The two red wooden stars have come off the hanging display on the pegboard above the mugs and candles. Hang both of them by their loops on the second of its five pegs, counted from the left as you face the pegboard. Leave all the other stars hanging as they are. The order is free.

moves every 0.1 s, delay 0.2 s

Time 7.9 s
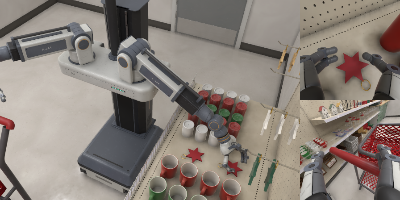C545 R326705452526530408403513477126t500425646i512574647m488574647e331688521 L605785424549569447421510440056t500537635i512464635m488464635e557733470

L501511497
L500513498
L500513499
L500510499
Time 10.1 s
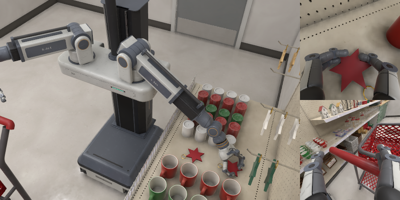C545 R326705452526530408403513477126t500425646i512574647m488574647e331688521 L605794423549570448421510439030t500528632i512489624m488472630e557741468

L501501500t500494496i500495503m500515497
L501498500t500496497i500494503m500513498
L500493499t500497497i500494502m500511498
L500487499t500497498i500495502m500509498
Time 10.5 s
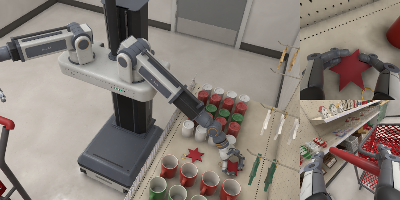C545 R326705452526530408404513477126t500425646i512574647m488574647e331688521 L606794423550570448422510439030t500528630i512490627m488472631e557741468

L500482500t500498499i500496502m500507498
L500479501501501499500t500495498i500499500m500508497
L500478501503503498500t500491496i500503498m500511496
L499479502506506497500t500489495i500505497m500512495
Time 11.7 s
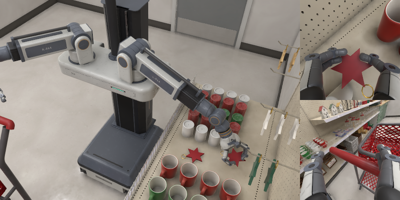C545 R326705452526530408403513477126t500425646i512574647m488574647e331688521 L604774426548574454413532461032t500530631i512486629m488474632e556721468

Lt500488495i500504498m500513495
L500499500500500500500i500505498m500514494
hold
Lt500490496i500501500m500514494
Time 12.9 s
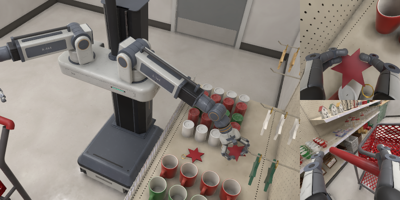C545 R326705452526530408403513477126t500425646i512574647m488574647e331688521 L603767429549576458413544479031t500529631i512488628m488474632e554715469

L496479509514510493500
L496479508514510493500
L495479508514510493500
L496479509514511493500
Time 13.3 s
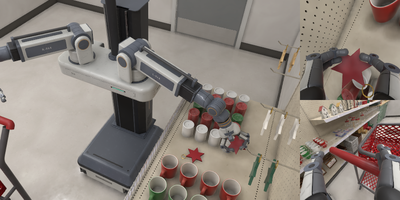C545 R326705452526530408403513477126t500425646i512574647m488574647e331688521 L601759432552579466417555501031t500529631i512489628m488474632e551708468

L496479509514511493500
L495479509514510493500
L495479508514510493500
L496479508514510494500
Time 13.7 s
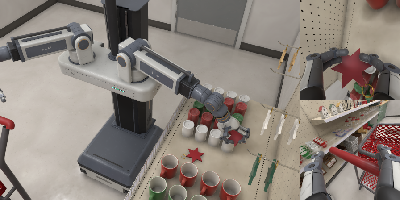C545 R326705452526530408403513477126t500425646i512574647m488574647e331688521 L600750436555579474425561526031t500529631i512489628m488474632e547701468

L496479508515510494500
L495479509515509494500
L495479509515509495500
L495480509515510495500
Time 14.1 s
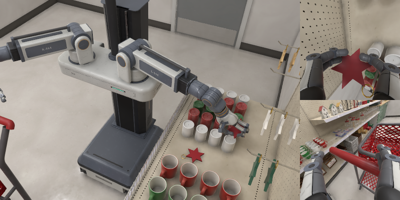C545 R326705452526530408403513477126t500425646i512574647m488574647e331688521 L598743439559579481435560546031t500529631i512489628m488474632e544694467

L495480508515510495500
L495479508515510495500
L496479508515510496500
L496479508516509496500
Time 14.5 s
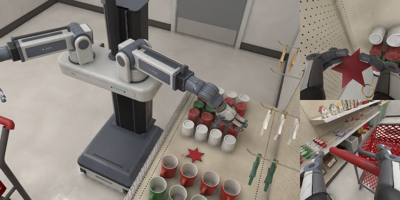C545 R326705452526530408403513477126t500425646i512574647m488574647e331688521 L596733444564577491449550570031t500529631i512489628m488474632e540688467

L496479508516509496500
L496478508515510496500
L496479508515510496500
L496479508516509496500
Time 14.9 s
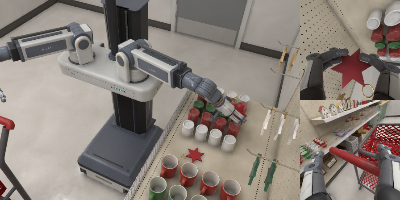C545 R326705452526530408403513477126t500425646i512574647m488574647e331688521 L594724447567574499463535586031t500529631i512489628m488474632e536683466

L497479507516509496500
L498478507516509497500t500489496m500515493
L498479507516509497500
L498478507516510497500
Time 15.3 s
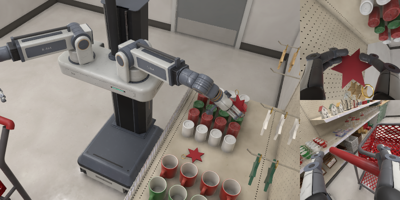C545 R326705452526530408403513477126t500425646i512574647m488574647e331688521 L593715450572570506478515596031t500529631i512489628m488474632e533678465

L499478506516510497500
L500478506515509496500
L501478506516509496500
L502477506516509497500
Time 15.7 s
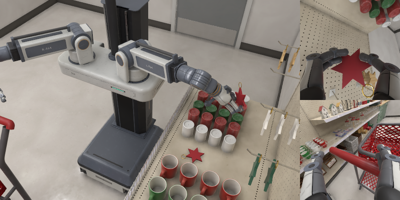C545 R326705452526530408403513477126t500425646i512574647m488574647e331688521 L592706453576565511492492599030t500529631i512489628m488474632e531673465

L502477506516509497500
L502478506516509496500
L503477505516509496500
L504478504515509496500
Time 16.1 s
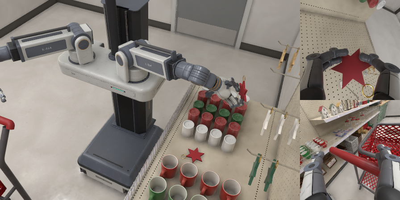C545 R326705452526530408403513477126t500425646i512574647m488574647e331688521 L593697456580558515505469595030t500529631i512489628m488474632e529669465

L504479504514508496500
L503482505512507497500
L502485504510506498500
L502488503507504498500
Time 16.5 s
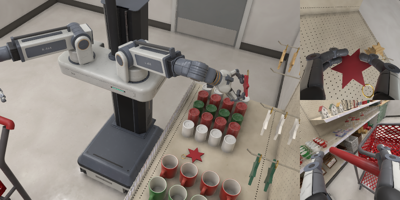C545 R326705452526530408403513477126t500425646i512574647m488574647e331688521 L595688457585550516514449585030t500529631i512489628m488474632e528666466

L502492502505503498500
L501495501503502498500
hold
hold
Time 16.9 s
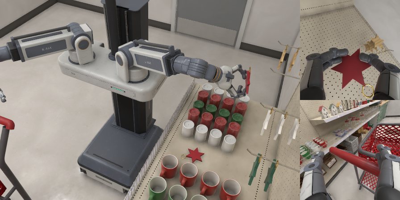C545 R326705452526530408403513477126t500425646i512574647m488574647e331688521 L596683458587546516517440578030t500529631i512489628m488474632e528664467

L500499501
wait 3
L504497502501501502500
L507495504502502503500
L511494505502503504500
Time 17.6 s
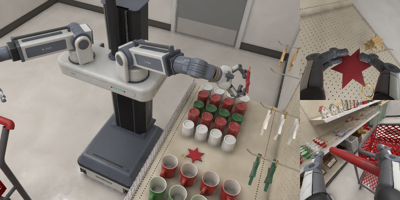C545 R326705452526530408403513477126t500425646i512574647m488574647e331688521 L596683458588545516517440578030t500529631i512489628m488474632e527664467

L513494505501504504500
L514494505502504505500
L515495504502505506500
L515496502502505507500
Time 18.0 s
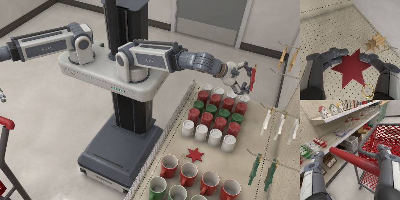C545 R326705452526530408403513477126t500425646i512574647m488574647e331688521 L600681460586550513524439576030t500529631i512489628m488474632e532660469

L514496500503505506500
L511497498503504505500
L509498498502503505500
L510500497501502503500
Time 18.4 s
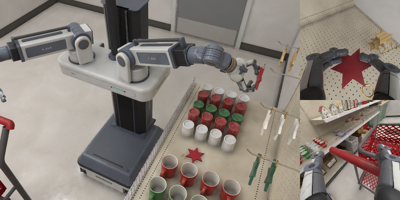C545 R326705452526530408404513477126t500425646i512574647m488574647e331688521 L606680461581557509535439571030t500529631i512489628m488474632e540655470

L511503495
L511505495499499500500
L510505495499498499500
L511505494499497498500t500490496m500515492
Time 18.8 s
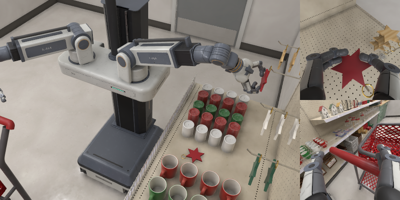C545 R326705452526530408404513477126t500425646i512574647m488574647e331688521 L611681458579561508540439569030t500529631i512489628m488474632e545654469

L512504493499497498500
L515503492498495497500
L517501491498494497500
L517501490497494497500
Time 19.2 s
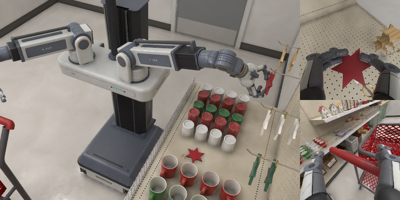C545 R326705452526530408403513477126t500425646i512574647m488574647e331688521 L616683456580559511535440572031t500530632i512489628m488475632e549656465

L516500490497494496500t500489496
L513500492498495496500
L511500494499496497500
L508499496499497498500
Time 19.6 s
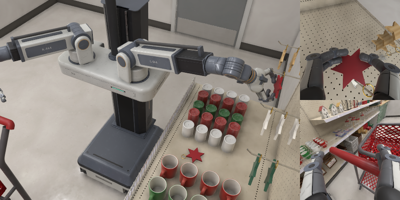C545 R326705452526530408403513477126t500425646i512574647m488574647e331688521 L623684452582555516525441577031t500530632i512489628m488475632e555658458

L505499497499497499500
L503499499
L501499500
hold
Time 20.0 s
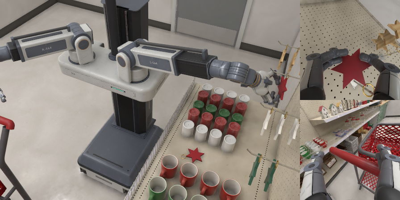C545 R326705452526530408403513477126t500425646i512574647m488574647e331688521 L627684450582554519520441578031t500530632i512489628m488475631e558659454

hold
L499500500t500494498m500508497
L499501500t500499500m500501500
L499501500t500501502i500498500m500498500
L500501500t500502504i500497500m500497500
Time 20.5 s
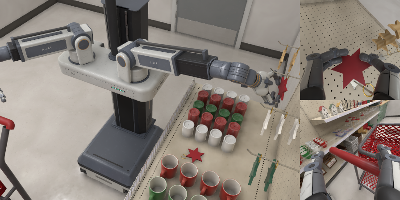C545 R326705452526530408403513477126t500425646i512574647m488574647e331688521 L627684450582554519520441578031t500530632i512489628m488475632e559659454

Lt500504506i500495500m500495500
Lt500508510i500485501m500490504
Lt500507506i500479508
L499499500t500504500
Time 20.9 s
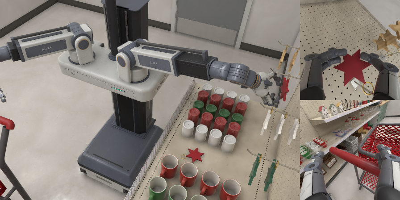C545 R326705452526530408403513477126t500425646i512574647m488574647e331688521 L627685449582554519520441578037t500533637i512485628m488471632e559659453

L497498500t500500494i500488505
L494497500t500499494i500495502
L491496499500501500500
L488497499502502501500
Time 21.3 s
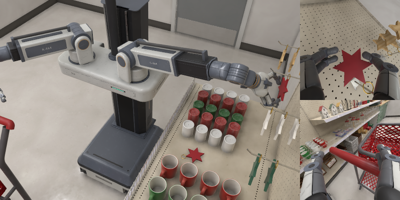C545 R326705452526530408403513477126t500425646i512574647m488574647e331688521 L626685449582554519520441578055t500538638i512466635m488464636e558659453

L488502500504504502500
L488506500505505503500t500500499
L490508501506506503500
L492507501505505503500
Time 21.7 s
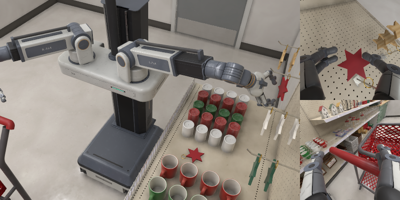C545 R326705452526530408403513477126t500425646i512574647m488574647e331688521 L621685449582554518524439575056t500537636i512464636m488464636e554659454

L495504501503503502500
hold
hold
hold
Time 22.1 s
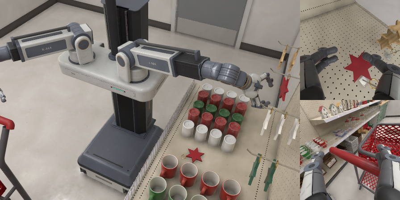C545 R326705452526530408403513477126t500425646i512574647m488574647e331688521 L618688449581556517531435570056t500537635i512464636m488464636e552661455

L500500501
L497504501502501501500
L493508502505503502500
L488513502508506504500
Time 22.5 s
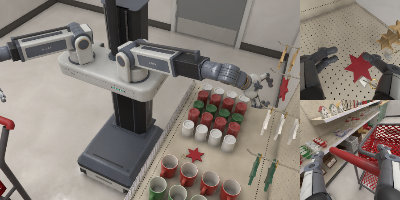C545 R326705452526530408403513477126t500425646i512574647m488574647e331688521 L618689449581556517531435570056t500537635i512464636m488464636e552661455

L485518502510508505500
L483523501512509506500
L481526501513510506500
L480528501514510507500
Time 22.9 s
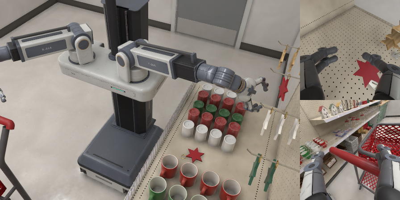C545 R326705452526530408403513477126t500425646i512574647m488574647e331688521 L613695449579559517541429557056t500537635i512464636m488464636e548665456

L480529501514511507500
L480529501514511507500
L480529501514511507500
L480528501514510507500
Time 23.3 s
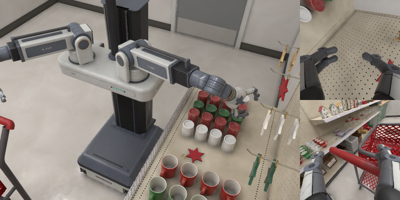C545 R326705452526530408403513477126t500425646i512574647m488574647e331688521 L604708450576563517555424534056t500537635i512464636m488464636e542673457

L480529501515510507500
L480529501515511507500
L481529501514511507500
L481529500514511507500
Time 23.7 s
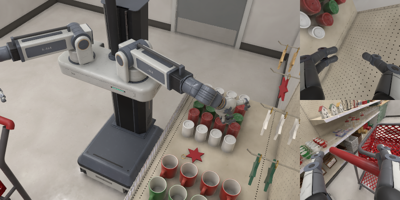C545 R326705452526530408403513477126t500425646i512574647m488574647e331688521 L596721450573566520566425508056t500537635i512464636m488464636e536682457

L481530500514511508500
L480530500514510508500
L480530501514510508500
L481530501514511508500
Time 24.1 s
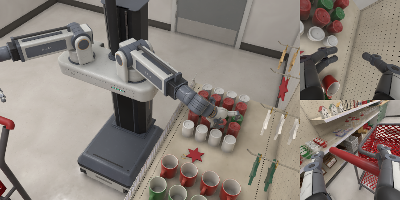C545 R326705452526530408403513477126t500425646i512574647m488574647e331688521 L587734450569569522572434482056t500537635i512464636m488464636e531691456

L481530501513511508500
L482530501513511508500
L482530501514510508500
L482530502514510508500
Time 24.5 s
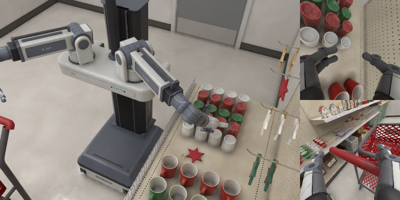C545 R326705452526530408403513477126t500425646i512574647m488574647e331688521 L579748450565571526574448458056t500537635i512464636m488464636e526700455

L482530502513511509500
L483530502513511509500
L485530502513511509500
L486530502513511509500
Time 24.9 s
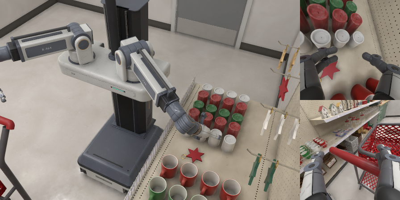C545 R326705452526530408403513477126t500425646i512574647m488574647e331688521 L571761451561573531571467437056t500537635i512464636m488464636e522710453

L487530502512510509500
L489528502512509509500
L491525502511509509500
L494521502509508507500
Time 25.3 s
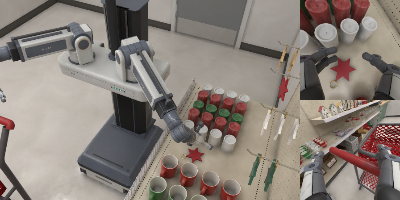C545 R326705452526530408403513477126t500425646i512574647m488574647e331688521 L566774452557574536562490423056t500537635i512464636m488464636e519720451

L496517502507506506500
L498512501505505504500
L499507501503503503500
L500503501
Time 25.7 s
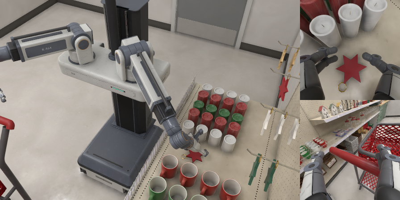C545 R326705452526530408403513477126t500425646i512574647m488574647e331688521 L563783453554574540554506416056t500537635i512464636m488464636e519728449

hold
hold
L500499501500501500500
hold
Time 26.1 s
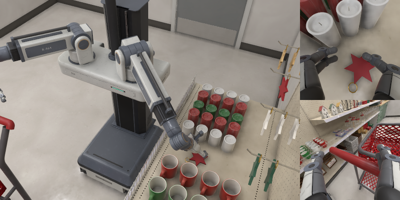C545 R326705452526530408403513477126t500425646i512574647m488574647e331688521 L563785453553574540552509415056t500537635i512464636m488464636e519729448

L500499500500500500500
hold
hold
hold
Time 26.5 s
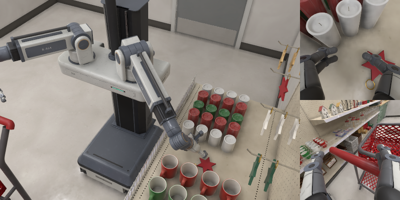C545 R326705452526530408403513477126t500425646i512574647m488574647e331688521 L563785453554574540552509415056t500537635i512464636m488464636e519729449

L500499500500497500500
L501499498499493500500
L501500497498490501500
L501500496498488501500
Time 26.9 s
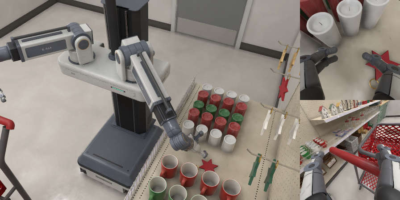C545 R326705452526530408403513477126t500425646i512574647m488574647e331688521 L563785453553574541553509416056t500537635i512464636m488464636e520729448

L501499496498486501500
L502499495498484501500
L502499495498483501500
L502499495498483501500
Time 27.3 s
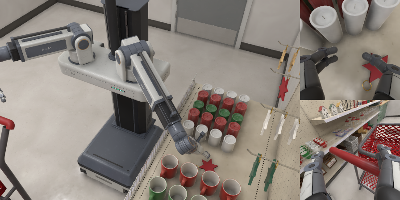C545 R326705452526530408403513477126t500425646i512574647m488574647e331688521 L563785451543576548569507428056t500537635i512464636m488464636e525729443

L502499495498483501500
L502499494498482501500
L502499495497482501500
L502499495497483501500
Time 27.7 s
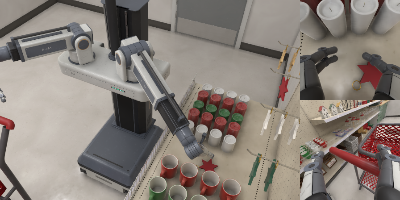C545 R326705452526530408403513477126t500425646i512574647m488574647e331688521 L564785449529578555585506447056t500537635i512464636m488464636e533729436

L502499495498483501500
L502499495498483501500
L502499496498484501500
L502499496498486501500
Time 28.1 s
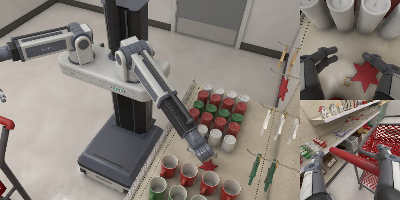C545 R326705452526530408403513477126t500425646i512574647m488574647e331688521 L564785446513581558596505471056t500537635i512464636m488464636e541728431

L501499497498488501500
L501499498499490501500
L501499499499493501500
L501499499499496501500
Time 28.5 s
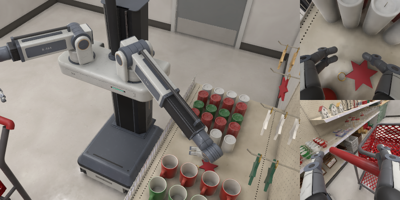C545 R326705452526530408403513477126t500425646i512574647m488574647e331688521 L564785445501582557599506490056t500537635i512464636m488464636e549728429

L500499500500498500500
L500499500500499500500
hold
hold
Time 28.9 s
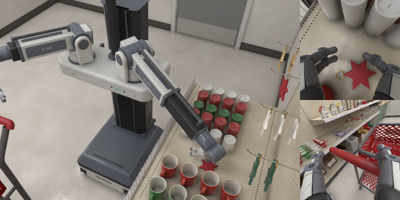C545 R326705452526530408403513477126t500425646i512574647m488574647e331688521 L565785444497583556600507496056t500537635i512464636m488464636e552728429

hold
L501497500497500497500
L502495498494500494500
L504493497491499490500
L506493496488498487500
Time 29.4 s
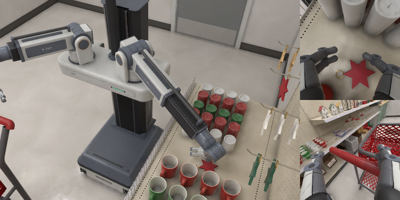C545 R326705452526530408403513477126t500425646i512574647m488574647e331688521 L565785444498584555600505496056t500537635i512464636m488464636e552727430

L507492496486498486500
L507491495485499487500
L507491495485499487500
L507492496485497488500
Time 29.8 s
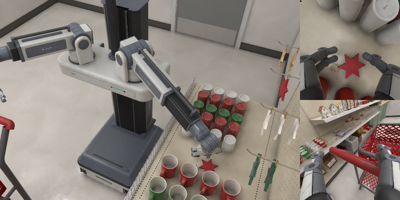C545 R326705452526530408403513477126t500425646i512574647m488574647e331688521 L568782442514591538599485499056t500537635i512464636m488464636e546721436

L506493496485494489500
L505494497486491489500
L502496499488483491500
L500498500490475494500
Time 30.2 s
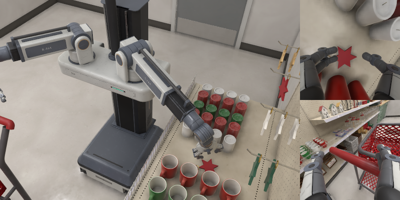C545 R326705452526530408403513477126t500425646i512574647m488574647e331688521 L571780439526594521595471508056t500537635i512464636m488464636e540716445

L500499500489468495500
L500500500488462494500
L500499501486457493500
L500499501485455492500
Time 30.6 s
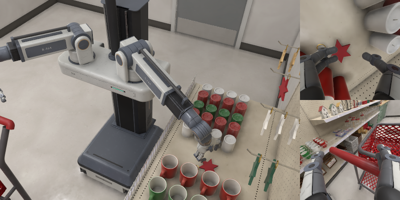C545 R326705452526530408403513477126t500425646i512574647m488574647e331688521 L571779439531594515579466551056t500537635i512464636m488464636e538716448

L500499501485453492500
L500499500485453492500
L500499500484453492500
L500499500484453492500
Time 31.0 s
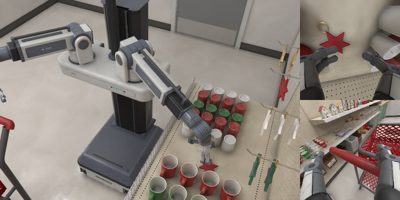C545 R326705452526530408403513477126t500425646i512574647m488574647e331688521 L572779439531594516524476594056t500537635i512464636m488464636e538716448

L500499501484453493500
L500499501485453493500
L500499501485452492500
L500499500484452492500
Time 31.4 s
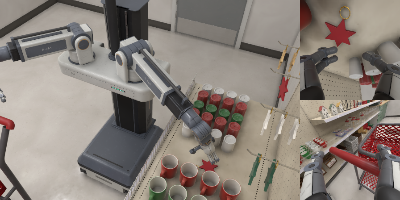C545 R326705452526530408403513477126t500425646i512574647m488574647e331688521 L572779439531594515456500590056t500537635i512464636m488464636e538716448

L500499500484453492500
L500499500485453492500
L500499500485453492500
L500499501484453492500
